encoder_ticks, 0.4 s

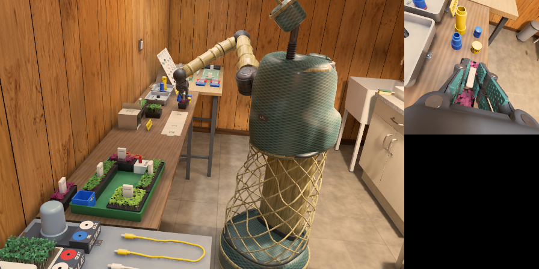R joints 64 139 86 126 61 91 136, 15 -826 910, -54 -41 -73, -62 79 1, 18. Torso joints 603. Base. Camera 1454 908 1575, -63 -67 -39, -74 66 6
2774,3625,3024,3485,2746,3086,3593,18,603,0,0,2048

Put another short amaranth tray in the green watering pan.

2773,3633,3036,3488,2753,3091,3584,2,603,0,0,2048
